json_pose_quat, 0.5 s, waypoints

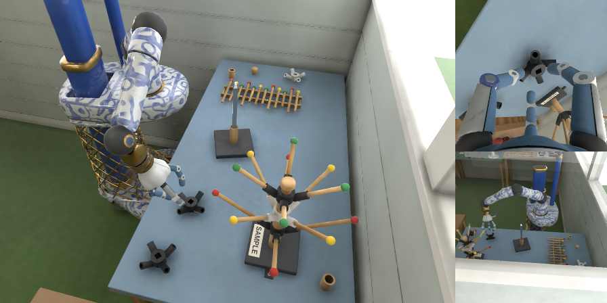R 282 -519 69, 42 7 -90, 89 14 43, 50, tips 0 -21 147, 34 19 146, -34 19 147. Base. Camera 469 -1070 819, -4 70 -71, 100 7 1
{"arm": {"position": [0.282, -0.519, 0.069], "rotation": [0.140, 0.635, 0.740, 0.170], "gripper": 0.050, "thumb": [0.000, -0.021, 0.147], "index": [0.034, 0.019, 0.146], "middle": [-0.034, 0.019, 0.147]}, "base": [0.000, 0.000, 0.000]}

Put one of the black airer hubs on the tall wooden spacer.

{"arm": {"position": [0.308, -0.517, 0.025], "rotation": [0.150, 0.633, 0.740, 0.173], "middle": [-0.034, 0.019, 0.146]}}
